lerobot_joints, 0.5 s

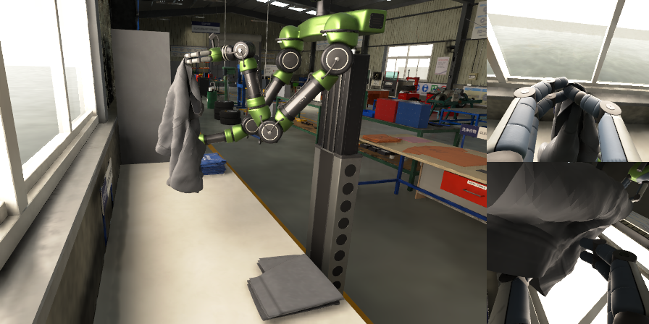R joints 14 22 56 91 -78 -109, 661 -146 421, 29 73 62, -35 -52 78, 36, tips 0 -27 145, 12 26 146, -12 26 146. L joints -29 33 132 13 -83 93, 620 -34 770, 98 -2 -17, -3 -100 0, 0, tips 0 3 140, 12 -8 145, -12 -6 144. Torso joints 841. Base. Camera 813 1371 746, -29 -91 -28, -96 29 3
{"right_j1.pos": 14.3, "right_j2.pos": 22.2, "right_j3.pos": 55.5, "right_j4.pos": 91.0, "right_j5.pos": -77.5, "right_j6.pos": -108.5, "right_grip.pos": 28, "right_thumb_x.pos": 0.0, "right_thumb_y.pos": -27.0, "right_thumb_z.pos": 145.1, "right_index_x.pos": 11.5, "right_index_y.pos": 25.7, "right_index_z.pos": 146.2, "right_middle_x.pos": -11.5, "right_middle_y.pos": 25.7, "right_middle_z.pos": 146.2, "left_j1.pos": -29.2, "left_j2.pos": 33.2, "left_j3.pos": 131.7, "left_j4.pos": 12.6, "left_j5.pos": -82.8, "left_j6.pos": 92.9, "left_grip.pos": 0, "left_thumb_x.pos": 0.0, "left_thumb_y.pos": 2.6, "left_thumb_z.pos": 140.0, "left_index_x.pos": 11.5, "left_index_y.pos": -8.2, "left_index_z.pos": 144.9, "left_middle_x.pos": -11.5, "left_middle_y.pos": -6.0, "left_middle_z.pos": 144.3, "t1.pos": 840.6, "forward.pos": 0.0, "left.pos": 0.0, "turn_left.pos": 0.0}

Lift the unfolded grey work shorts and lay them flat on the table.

{"right_j1.pos": 14.5, "right_j2.pos": 22.6, "right_j3.pos": 54.5, "right_j4.pos": 91.1, "right_j5.pos": -77.7, "right_j6.pos": -109.2, "right_grip.pos": 16, "right_thumb_x.pos": 0.0, "right_thumb_y.pos": -14.8, "right_thumb_z.pos": 141.8, "right_index_x.pos": 11.5, "right_index_y.pos": 16.2, "right_index_z.pos": 144.1, "right_middle_x.pos": -11.5, "right_middle_y.pos": 16.3, "right_middle_z.pos": 144.1, "left_j1.pos": -29.2, "left_j2.pos": 33.2, "left_j3.pos": 131.7, "left_j4.pos": 12.6, "left_j5.pos": -82.8, "left_j6.pos": 92.9, "left_grip.pos": 0, "left_thumb_x.pos": 0.0, "left_thumb_y.pos": -15.6, "left_thumb_z.pos": 128.5, "left_index_x.pos": 11.5, "left_index_y.pos": 11.6, "left_index_z.pos": 134.5, "left_middle_x.pos": -11.5, "left_middle_y.pos": 11.8, "left_middle_z.pos": 134.7, "t1.pos": 840.7, "forward.pos": 0.0, "left.pos": -0.1, "turn_left.pos": 0.0}
